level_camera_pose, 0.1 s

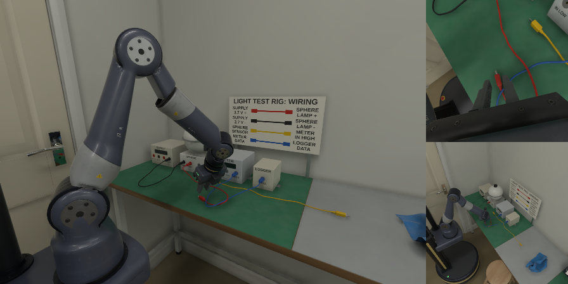R -44 356 700, -30 86 40, 79 -1 62, 25. Base. Camera 412, 0 24 97, 100 2 0
R489589425470586540579499562025 B500500500

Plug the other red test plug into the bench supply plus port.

R489590425
